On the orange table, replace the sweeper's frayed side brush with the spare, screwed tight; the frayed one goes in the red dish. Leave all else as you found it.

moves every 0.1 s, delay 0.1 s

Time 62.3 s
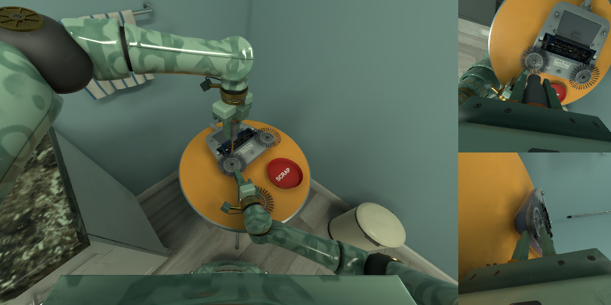C552 R507634329472524593493403523022e588608249 L502589340498600501569500573032e439520308 E500552

R500500499500500500478
R500500500
hold
hold
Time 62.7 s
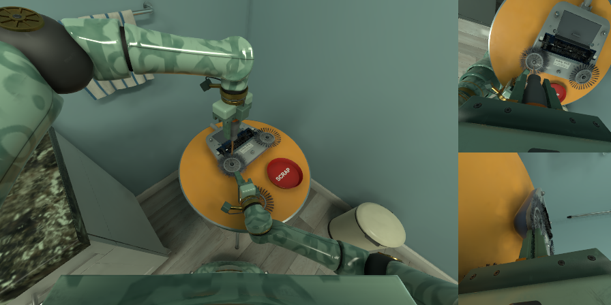C552 R507634329471524593493403523003e588608249 L502589340498600501569500573032e439520308 E500552

hold
hold
R500498499
R500495499
R500492500
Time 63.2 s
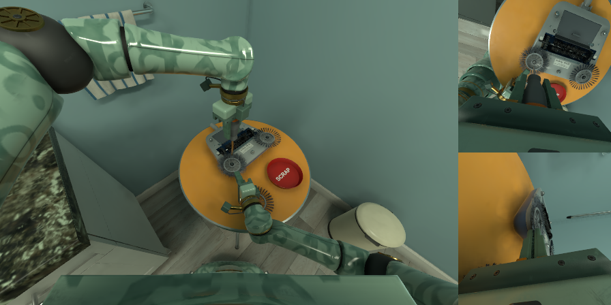C552 R507633329471524593493403523002e588608249 L502589340498600501569500573032e439520308 E500552

R500492500
R500495500
hold
hold
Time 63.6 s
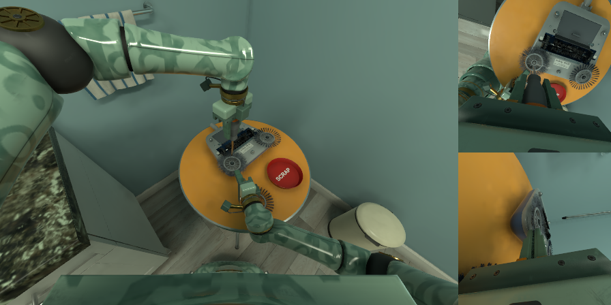C552 R507631329471524593493403523002e588608249 L502589340498600501569500573032e439520308 E500552

R500492500
R502486499
R512486497499501500500e512496500
R524490494498502500500e521493495
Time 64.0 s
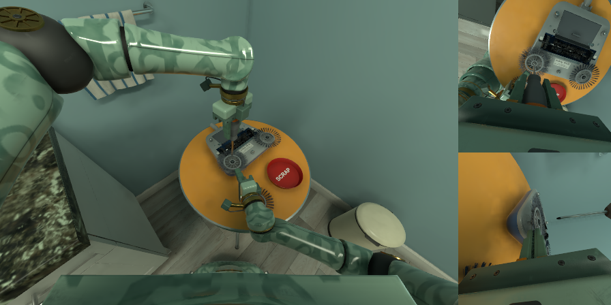C552 R507628329471524593493403523002e589608250 L502589340498600501569500573032e439520308 E500552

R536491492497503500500e529488491
R543492491495504499500e533484488
R546494492495505499500e533482488
R544497493495505499500
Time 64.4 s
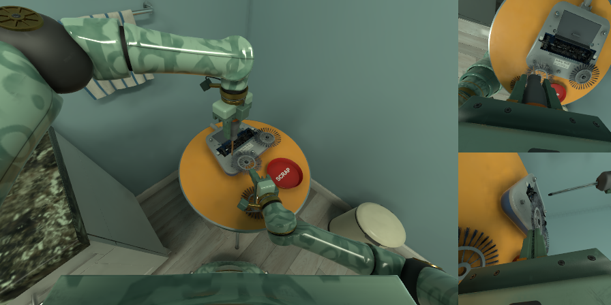C552 R523624326476530592493405529002e600603246 L502588340498600501569500573032e439520308 E500552

R543499495495505499500
R542502497495505499500
R540505499495505499500
R538508500495505499500
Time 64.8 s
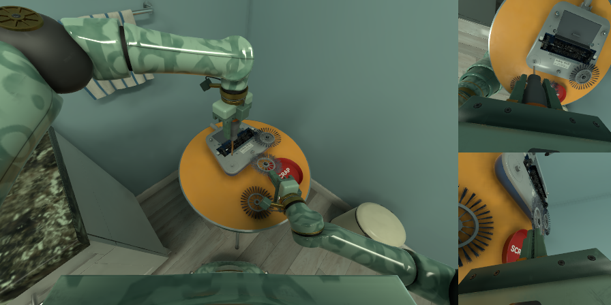C552 R541625324483537591494407537002e613595242 L502588340498600501569500573032e439520308 E500552

R537510502495505498500
R535512503495504498500e516481500
R529512504495504499500e512485502
R522511504496503500500e508490501
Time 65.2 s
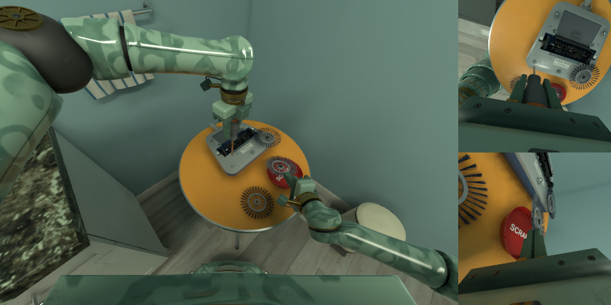C552 R556629325490544589495410544002e621587240 L502588340498600501569500573032e439520308 E500552

R511506502498502500500e503496500
R504502500
hold
hold
hold
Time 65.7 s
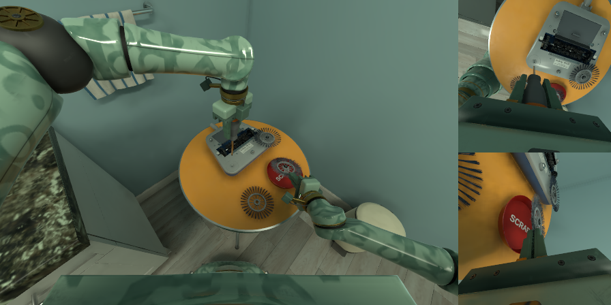C552 R560632326492547588496411546002e623584240 L502588340498600501569500573032e439520308 E500552

R500504499
R500508499
R500513499
R500515500
R500514500
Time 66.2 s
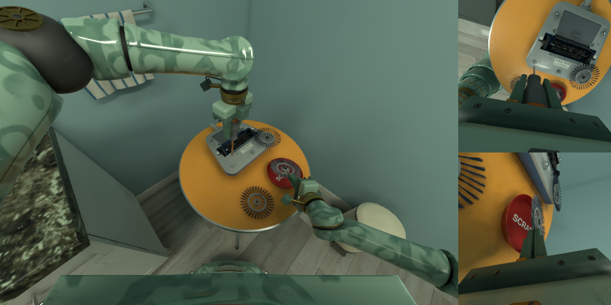C552 R560634326492546588496411546002e622585240 L502588340498600501569500573032e439520308 E500552

R500512499
R500510499
R500507499
R500505500
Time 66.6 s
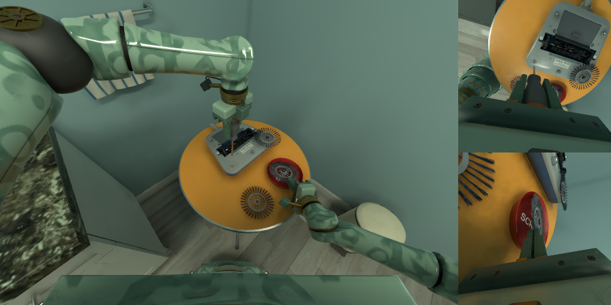C552 R560640326492546588496411546002e620588239 L502588340498600501569500573032e439520308 E500552

R500503500500500500511
hold
R500500499
hold
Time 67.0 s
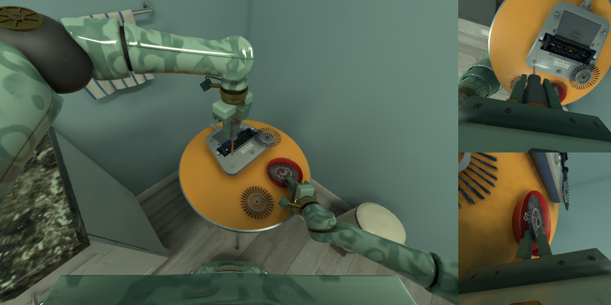C552 R561642326492546588496411546013e619588239 L502588340498600501569500573032e439520308 E500552

L501499499
R500498495 L503499496500501500500
R501496491 L506499492500503500500
R501494489 L509501488500505500500
R501493488 L511503486500506500500
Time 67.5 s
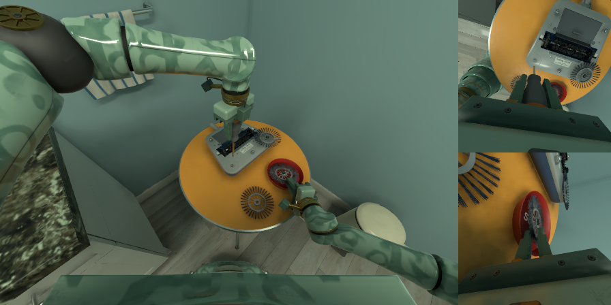C552 R561641325492547588496412546013e620588238 L503588339498600501569501572032e440520308 E500552

R501492486 L512505485500506500500
R502490484 L512507485500506500500
R501480485 L512510485500506500500
R500472487 L512512485500506500500
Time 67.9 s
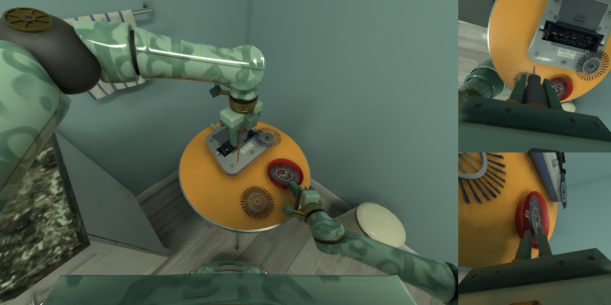C552 R561639320492547588496412546013e623585235 L508590334498600501575501566032e443520308 E500552

R494480485500497499500e510486499 L512514485500506500500
R487493480499493499504 L512516485500506500500
R480501473499490500500 L512519485500506500500
R475504468499488500503 L512521484500506500500
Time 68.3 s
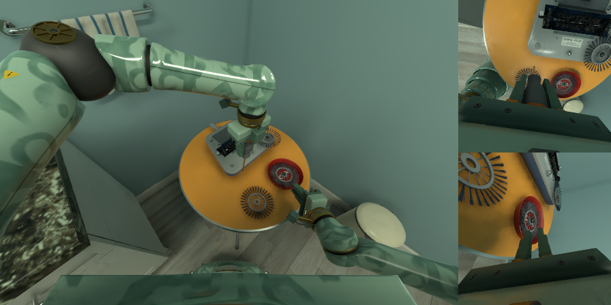C552 R559631312488547587493412547017e626580234 L513597327498600502581501558032e447524308 E500552

R472506468499487500500 L511523484500506499500
R470508470500486500503 L511525485500506499500
R468510473500486500500 L509523488500505500500
R468512475500487500500 L508518491500504500500
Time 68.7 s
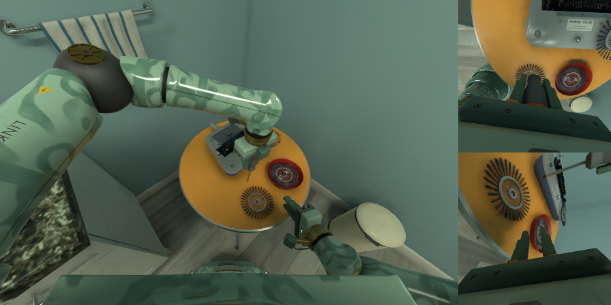C552 R548633299473548583485412546023e626580230 L518607321498600501586501551032e451530309 E500552

R472511480500489500500 L505510494
R478510485500491500500
R487506492 L500500499
R495502497500498500500
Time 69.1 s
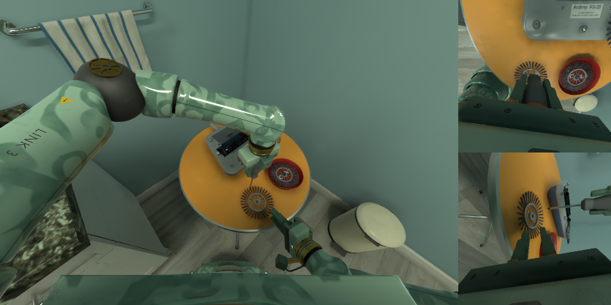C552 R537638290460548578477412543023e623584229 L520612318498600502588501548032e453533308 E500552

hold
hold
R498501499499500500500 L499505500
R496503498 L498510500
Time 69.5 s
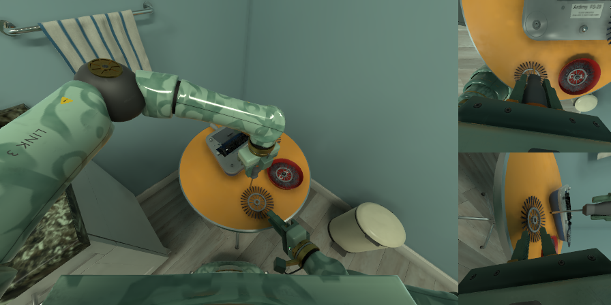C552 R535639290459548577477412542023e623585229 L520612318498600501588501548032e453533308 E500552

R496503498 L499513500
L499512500
L500511500
R500500501 L500508500
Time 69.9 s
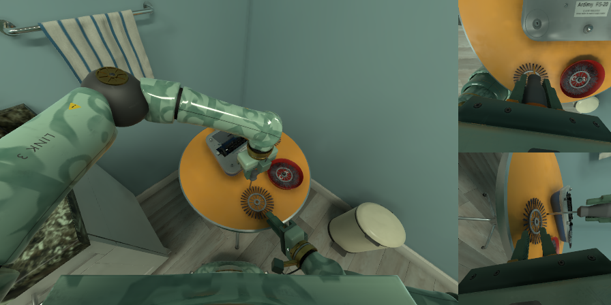C552 R534640289459549577477413543023e622586229 L520617319498600501588501548032e454537308 E500552

R498501504 L500505500
R496504507 L500504499
R493507511
R493508513
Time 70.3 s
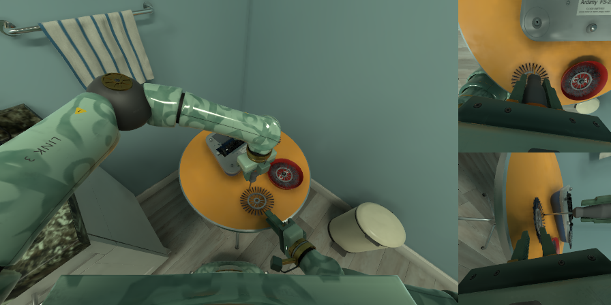C552 R533640291459549577477413543023e621587230 L520619319498600502588501548032e454538308 E500552

R493507513
R494507511
R496504507
R499501502
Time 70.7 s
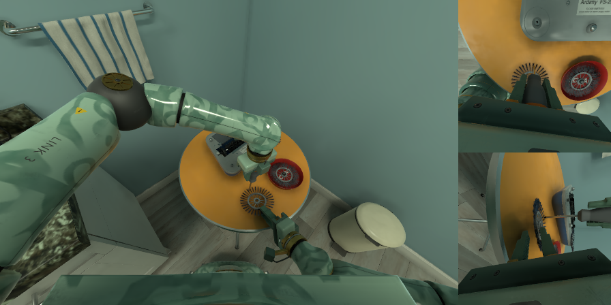C552 R530644296459549577477413543023e617591232 L520619319498600502588501548032e454538308 E500552

hold
R500499499500500501477
hold
R500500500
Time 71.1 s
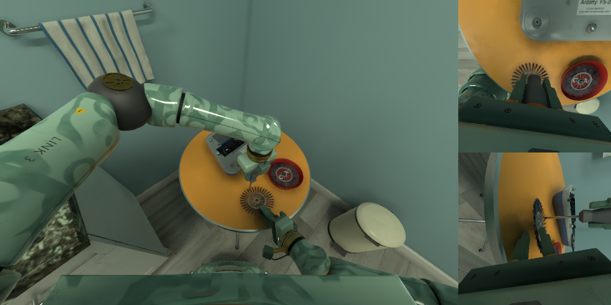C552 R530644297459549577477413543022e617591233 L520619319498600502588501548032e454538308 E500552

hold
hold
hold
L499493500
R500500500 L499482500
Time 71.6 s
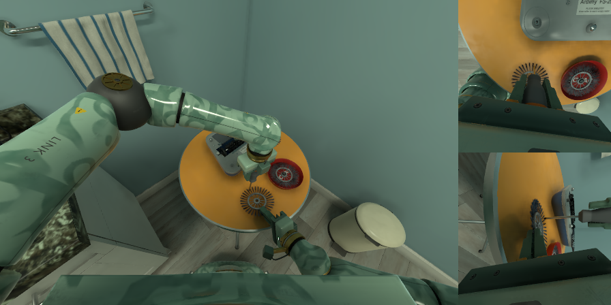C552 R530644297458548577478412543002e617591233 L520619319499600502588501548032e454538308 E500552

R501495500e503497505 L500467500
R500489500 L499459501
R494482504502502500500 L495462506500498500500
R487478510505504502500 L490469512500495500500
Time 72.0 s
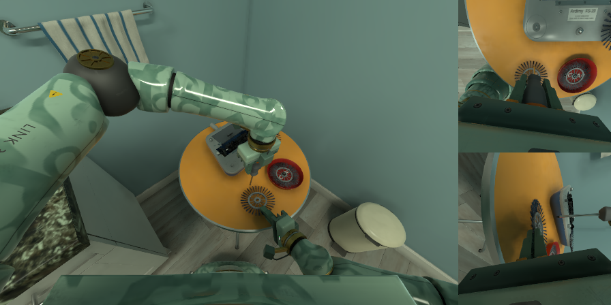C552 R530641297459549577477413543002e618590234 L520606319499600502588500548032e452531308 E500552

R480475516508507503500 L484471518500492500500
R476475519510508504500 L481470522500490500500
R474481520511509504500 L480472524500490500500
R475488519511509504500 L479477525500490500500
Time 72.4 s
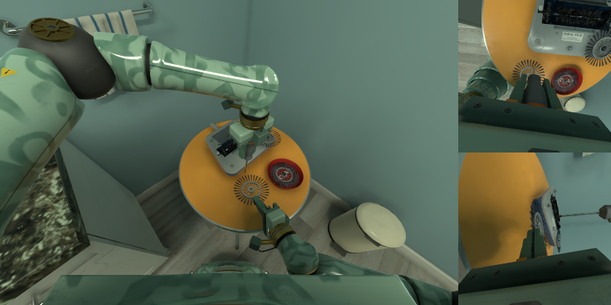C552 R521631304464537586485407534002e610598233 L513594327499600502581500558032e446522308 E500552

R479496516509507503500 L479484525500489500500
R484500512507505503500 L480490524500489501500
R491501507504503502500 L483495520500491501500
L487498515501494500500
